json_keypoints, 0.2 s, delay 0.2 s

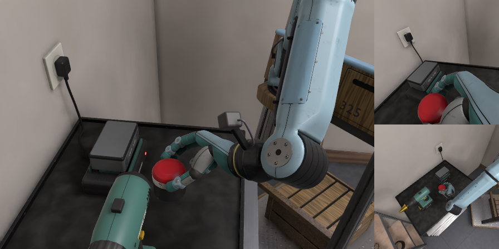R 773 96 138, 67 -42 -62, -53 -85 0, 54, tips 15 11 124, 24 79 125, 6 81 125, -10 43 56, -22 42 51. Camera 1039 497 610, -48 -63 -61, -80 60 0
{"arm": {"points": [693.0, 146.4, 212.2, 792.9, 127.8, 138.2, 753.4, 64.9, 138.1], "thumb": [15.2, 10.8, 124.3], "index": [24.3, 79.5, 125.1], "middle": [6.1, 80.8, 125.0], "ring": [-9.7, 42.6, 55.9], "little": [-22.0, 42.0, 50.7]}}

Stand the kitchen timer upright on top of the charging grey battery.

{"arm": {"points": [686.2, 28.4, 246.4, 784.8, 37.3, 172.3, 772.1, -20.6, 172.2], "thumb": [19.2, 42.8, 118.3], "index": [22.4, 64.3, 122.5], "middle": [6.2, 66.6, 121.5], "ring": [-9.8, 41.9, 56.3], "little": [-21.6, 42.0, 50.6]}}
